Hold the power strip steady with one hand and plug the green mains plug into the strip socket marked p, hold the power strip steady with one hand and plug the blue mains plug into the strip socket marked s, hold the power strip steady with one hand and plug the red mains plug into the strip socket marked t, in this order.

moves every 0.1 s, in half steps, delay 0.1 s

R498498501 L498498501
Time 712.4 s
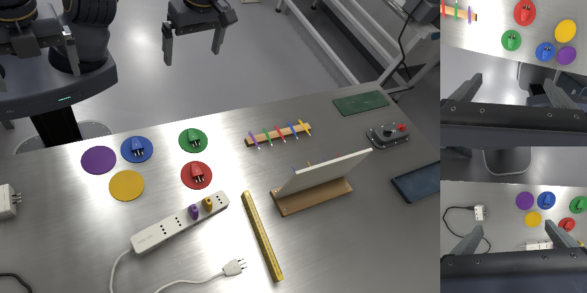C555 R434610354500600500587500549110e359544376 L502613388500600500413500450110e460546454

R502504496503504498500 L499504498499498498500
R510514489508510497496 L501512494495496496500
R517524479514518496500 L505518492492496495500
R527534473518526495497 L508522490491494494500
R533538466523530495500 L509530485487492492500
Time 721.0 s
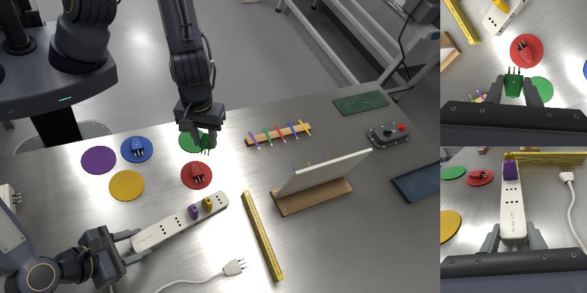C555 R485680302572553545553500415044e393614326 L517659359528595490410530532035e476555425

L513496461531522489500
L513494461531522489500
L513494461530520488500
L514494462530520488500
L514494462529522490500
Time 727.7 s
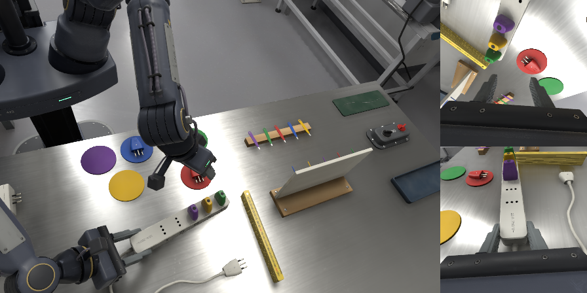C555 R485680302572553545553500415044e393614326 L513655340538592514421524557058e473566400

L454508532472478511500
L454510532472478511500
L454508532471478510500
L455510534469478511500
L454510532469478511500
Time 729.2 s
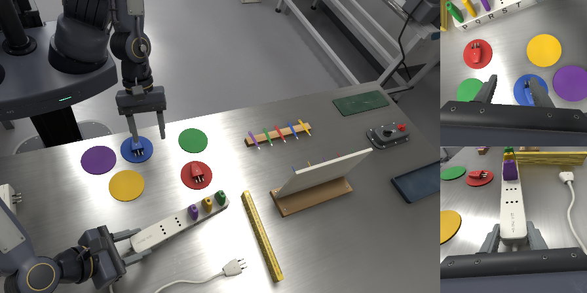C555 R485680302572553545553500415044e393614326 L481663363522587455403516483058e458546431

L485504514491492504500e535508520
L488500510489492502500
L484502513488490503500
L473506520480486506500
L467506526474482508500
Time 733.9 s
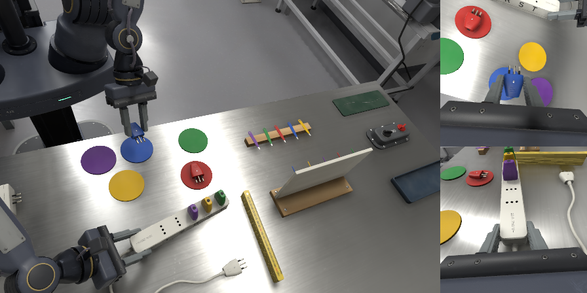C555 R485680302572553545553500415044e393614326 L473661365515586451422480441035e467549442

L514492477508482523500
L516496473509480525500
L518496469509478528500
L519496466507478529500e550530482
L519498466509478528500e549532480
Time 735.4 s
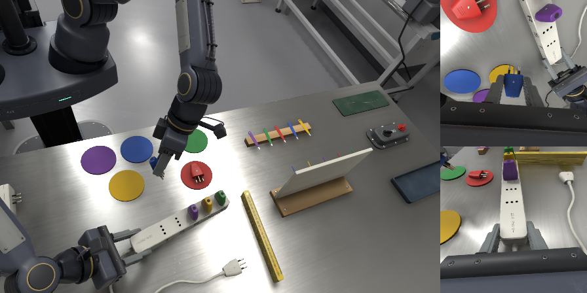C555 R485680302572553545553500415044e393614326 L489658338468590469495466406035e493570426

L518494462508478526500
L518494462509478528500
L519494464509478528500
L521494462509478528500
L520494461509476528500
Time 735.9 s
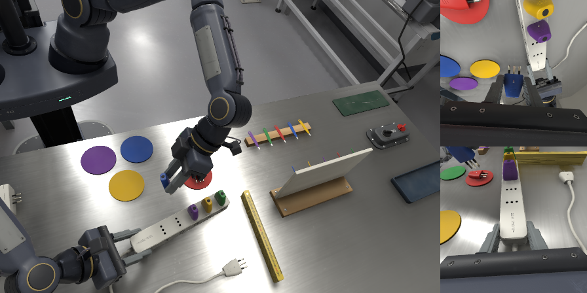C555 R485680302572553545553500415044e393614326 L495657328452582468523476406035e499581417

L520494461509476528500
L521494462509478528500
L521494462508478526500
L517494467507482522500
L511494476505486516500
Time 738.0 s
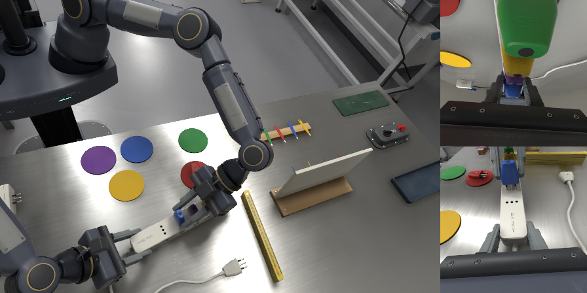C555 R485680302572553545553500415044e393614326 L504670314437566460553500415035e504607403

hold
hold
L498512501
L498518501
L498522501
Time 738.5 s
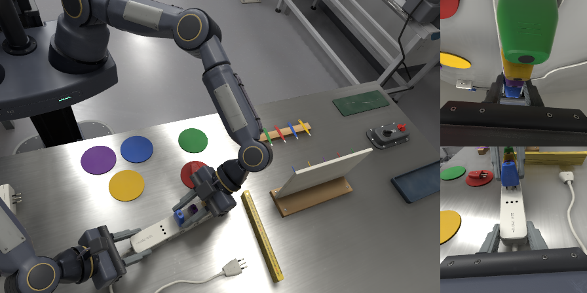C555 R485680302572553545553500415044e393614326 L504671314436566460553500415035e504608402

L498520501
L498524501
L498526501
hold
hold
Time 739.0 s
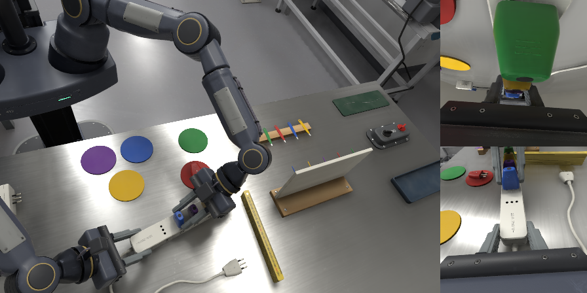C555 R485680302572553545553500415044e393614326 L504673314435565460553500415035e504610402

L498510501
L498500501
L498494501
L498490501
hold
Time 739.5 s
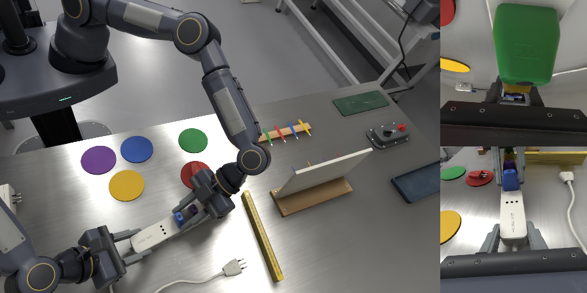C555 R485680302572553545553500415044e393614326 L504673314437566460553500415035e504609402

hold
L497492502
hold
L497494502498500501523
hold
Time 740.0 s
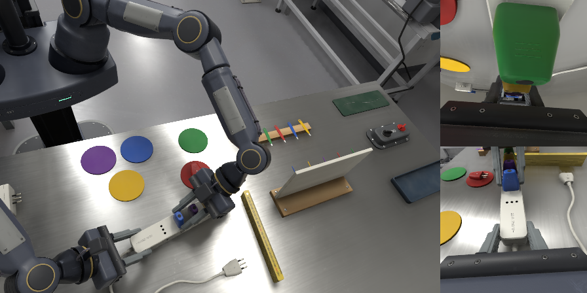C555 R485679302572552545553500415044e393614326 L504673314437567461553500415035e504608402

L498494501
hold
hold
hold
hold
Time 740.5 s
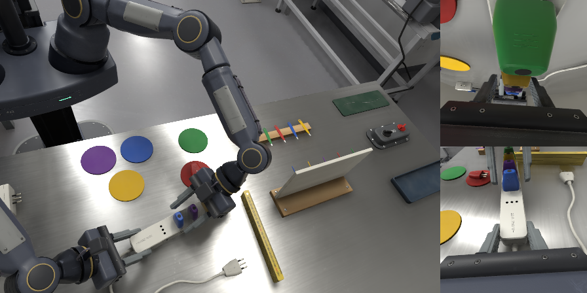C555 R485680302572553545553500415044e393614326 L504672314437566460553500415058e504608402

hold
hold
L497482502501502497500
L497464502498506494500
L498440504495510489500
L499428506494512483500
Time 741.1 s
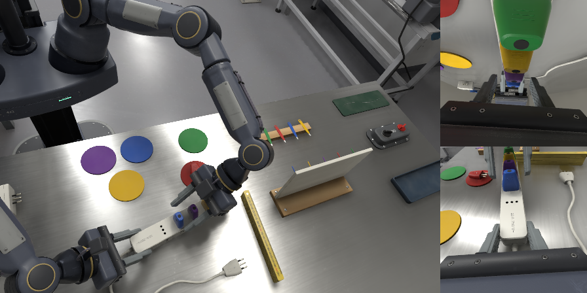C555 R485680302572553545553500415044e393614326 L504668314438568461551498414058e503606402

L500434512492516477500
L501458521491520472500
L502480525490522471500
L503492527490522471500
L504500528491524468500
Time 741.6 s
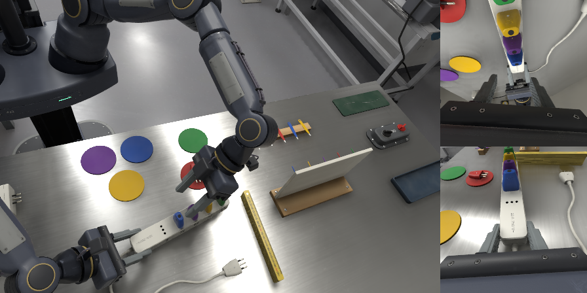C555 R485680302572553545553500415044e393614326 L505656318449578465533480408058e500592406

L504504531491524468500
L504508531490522471500
L505508530490522471500
L504508528489522469500
L504508528490522471500e497478528
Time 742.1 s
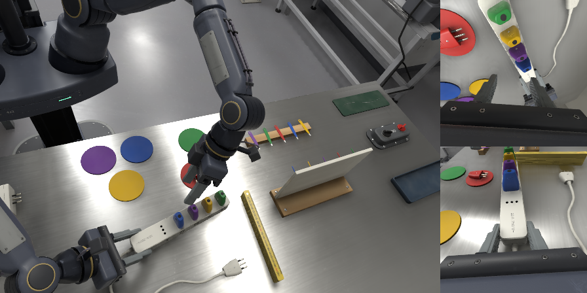C555 R485680302572553545553500415044e393614326 L506658326466588466504466406058e498582414

L504508528490522471500
L504508528490522471500
L504508528489522469500
L504508528491524468500
L503506527490522471500
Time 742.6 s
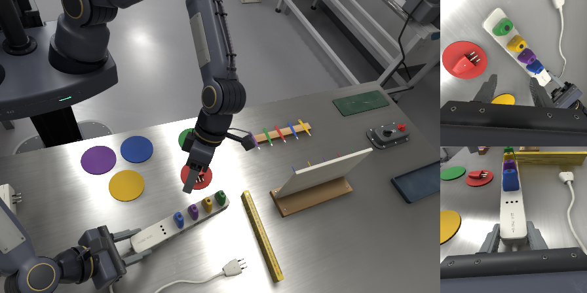C555 R485680302572553545553500415044e393614326 L508661333484591463474460412058e496574423

L503506527490522471500
L504506528490522471500
L503506527490522471500
L504506528490522471500
L503506527490522471500
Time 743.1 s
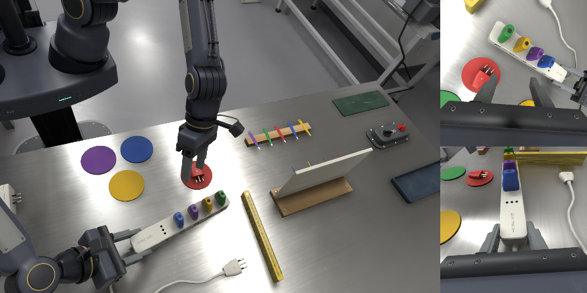C555 R485680302572553545553500415044e393614326 L510663340501590456445464425058e493568430

L503504527490522471500
L505504526489522469500
L504504524489520469500
L502504525490522471500
L502504525490522471500
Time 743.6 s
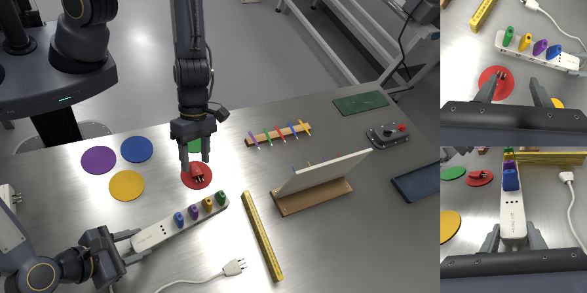C555 R485680302572553545553500415044e393614326 L511665347516582445422476442058e488563434

L502506525490522471500
L499504524490522471500
L500502526490520471500
L503500522492516477500
L504500517495512482500
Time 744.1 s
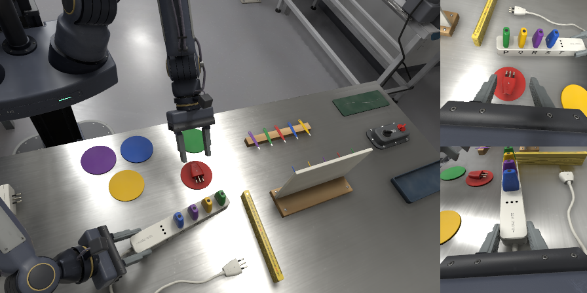C555 R485680302572553545553500415044e393614326 L512666354525571434408495461058e478556427

L501500509498506489500
hold
hold
L499508498
L500520493
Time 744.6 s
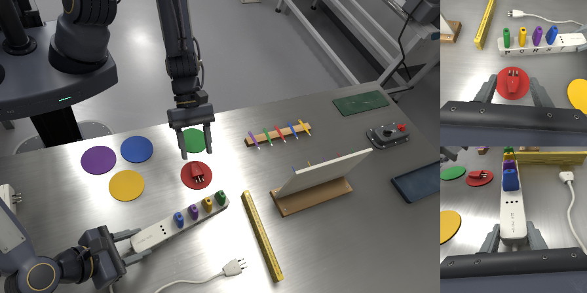C555 R485680302572553545553500415044e393614326 L513666355526568432407500464058e477556425

L504538488498500501500
L506548484e520536444
L504544488
L502536489
L501528494
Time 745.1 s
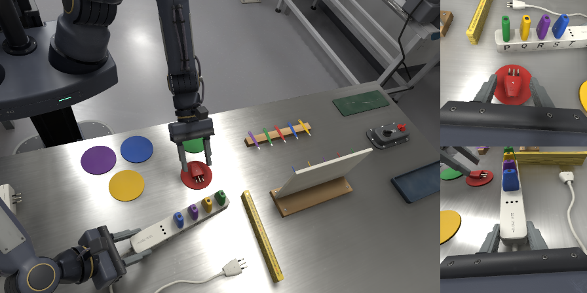C555 R485680302572553545553500415044e393614326 L514677351526568432407499464058e481563415

L499518496
L498508497
hold
L498498501
L498498501500500500460
L498498501500500500460
L498498501500500500460
hold
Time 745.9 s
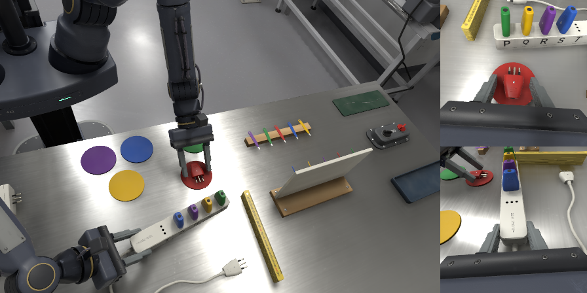C555 R485680302572553545553500415044e393614326 L515681350526568432407499464058e483567410

hold
L497498502500500500460
L497498502500500500490
L498498501500500500490
L498498501500500500490
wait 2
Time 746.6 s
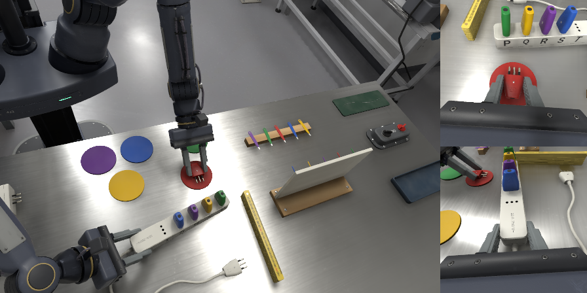C555 R485680302572553545553500415044e393614326 L515681350526568432407499464035e483567411

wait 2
L498484501
L497466499501498504500
L496446501504490514500
L495436503508482523500
L495444503510482522500
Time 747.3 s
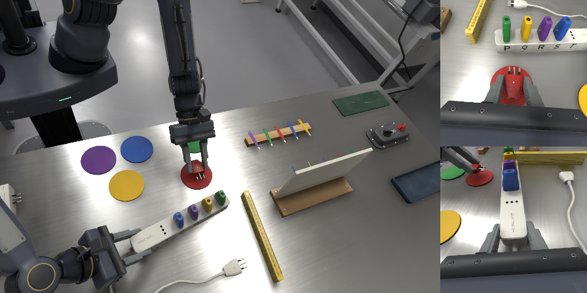C555 R485680302572553545553500415044e393614326 L514675350524570433408495461035e481562417

L497456499508484519500
L498464497506486517500
L496466493508484519500
L491466487508482523500
L484472479509480528500
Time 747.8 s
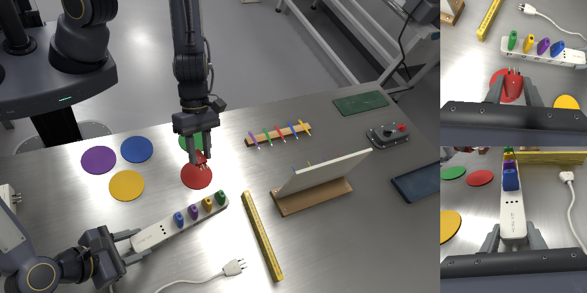C555 R485680302572553545553500415044e393614326 L514663350520580443418482446035e487561438

L483478478510480529500
L484480475510478529500
L484484472509478528500
L484486472509478528500
L484488472509478528500
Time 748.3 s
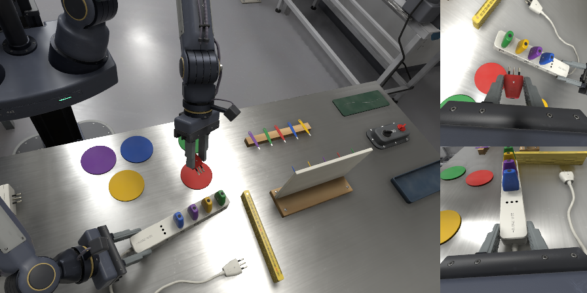C555 R485680302572553545553500415044e393614326 L511657344508588453438468429035e491565437

L484490472510478527500
L484490472510478527500
L485490474509478528500
L484488472509478528500
L482490473509480528500
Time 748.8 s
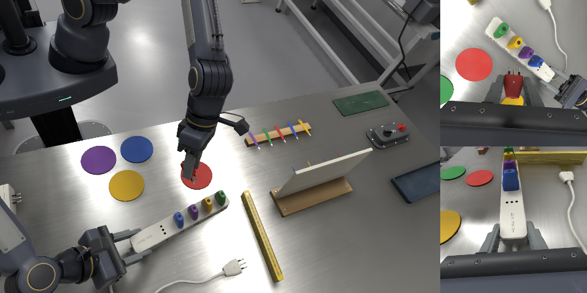C555 R485680302572553545553500415044e393614326 L507655336493592462464462415035e494570429

L483492470510478529500
L483494470511478528500
L484494472510478527500
L484494472509478528500
L484496472509478528500
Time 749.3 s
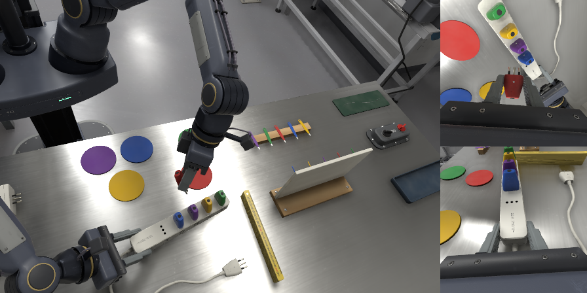C555 R485680302572553545553500415044e393614326 L503653328475591468493465407035e497577419

L483498470509478528500
L483498470509478528500
L483502470510478527500
L483504470510478527500
L485504469509478528500
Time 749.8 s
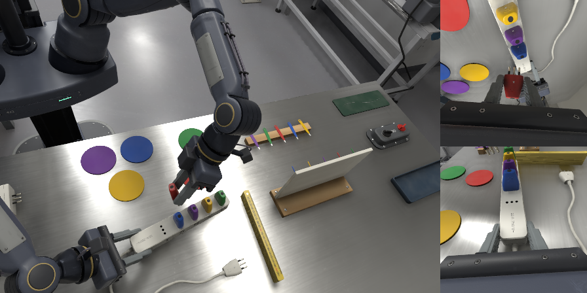C555 R485680302572553545553500415044e393614326 L500653320458585469521476405035e498585410

L486506471509478528500
L485506469509478528500
L485506469509480528500
L485504474508482523500
L488502482506486517500
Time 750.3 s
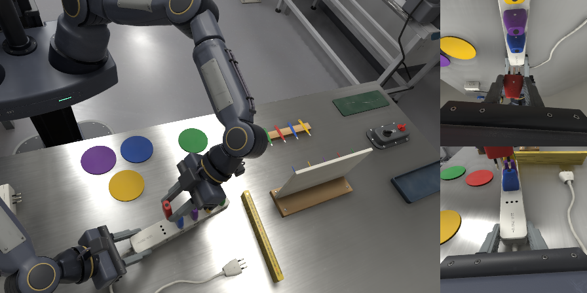C555 R485680302572553545553500415044e393614326 L496655311443575466544493410035e499595402

L495500492504492509500
hold
hold
hold
L497510502499498498500
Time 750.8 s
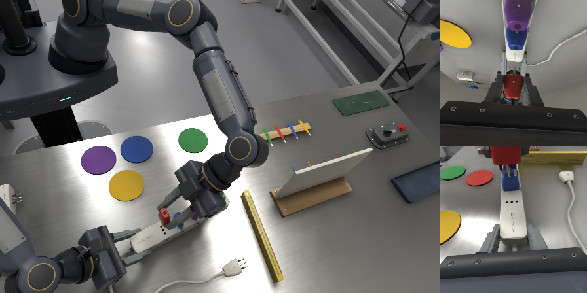C555 R485680302572553545553500415044e393613326 L495656308439571465550500414035e499599400

L497522502501496497500
L499538503502494496500
L498548501502494496500
L498544501
L497534502
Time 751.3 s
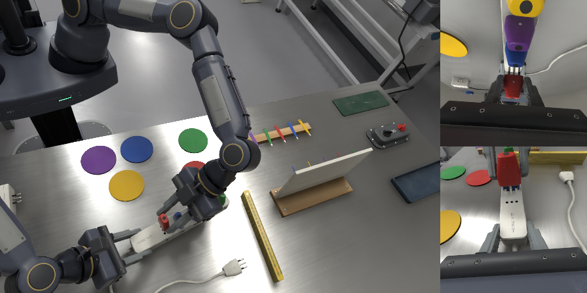C555 R485680302572553545553500415044e393614326 L495665308442573463554500416035e500600400

L497522502499500498500
L498516501
L498512501
L498510501
L498506501
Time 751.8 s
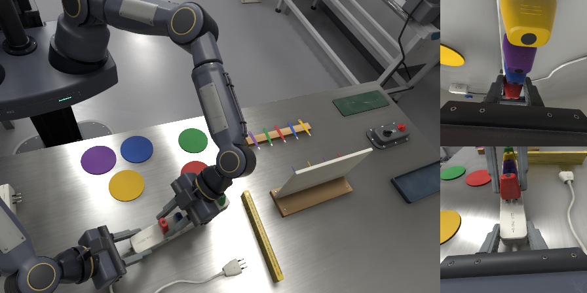C555 R485680302572553545553500415044e393614326 L495670308442573463554499416035e501603400

hold
hold
L498512501
L498520501
L498522501
L498520501
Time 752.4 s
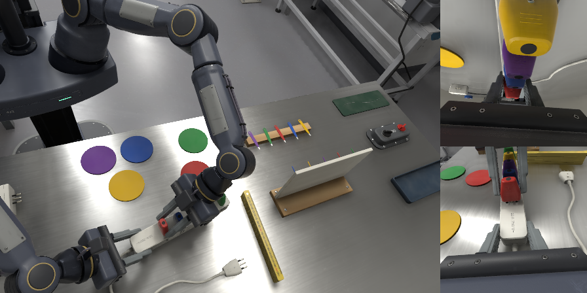C555 R485680302572553545553500415044e393614326 L495672308442573463554499416035e501604399

L498524501
L498526501
L498526501
L498524501
L498510501
